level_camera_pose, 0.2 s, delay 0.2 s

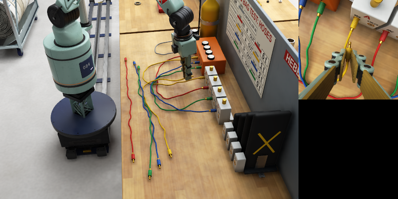R 154 1014 1379, 11 99 6, 34 2 -94, 13. Base. Camera 1895, -3 65 76, 100 4 0
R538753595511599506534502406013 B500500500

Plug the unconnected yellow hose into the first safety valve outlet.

R551758590514599502512500401000
